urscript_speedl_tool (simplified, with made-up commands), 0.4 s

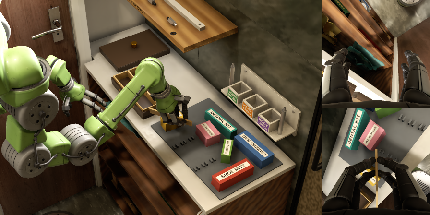R 46 1256 1311, 38 91 15, -37 30 -88, 0, tips 18 -7 146, 18 8 146, -18 8 146, -18 -7 146. L -307 1381 1498, 32 93 19, -93 27 24, 126, tips 18 74 147, 18 -74 147, -18 -74 147, -18 74 147. Base. Camera 2152, -1 68 74, 100 1 0

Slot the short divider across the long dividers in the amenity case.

right: speedl(in_tool([-0.172, -0.192, 0.011, 0.25, -0.03, -1.02]), a=5)
right: rq_move(254)
right: set_thumb([0.000, 0.000, 0.000])
right: set_index([0.000, 0.000, 0.000])
right: set_middle([0.000, 0.000, 0.000])
right: set_ring([0.000, 0.000, 0.000])
left: speedl(in_tool([0.000, 0.000, 0.000, 0.00, 0.00, 0.00]), a=5)
left: rq_move(0)
left: set_thumb([0.000, 0.000, 0.000])
left: set_index([0.000, 0.000, 0.000])
left: set_middle([0.000, 0.000, 0.000])
left: set_ring([0.000, 0.000, 0.000])
set_base([0.000, 0.000, 0.000])
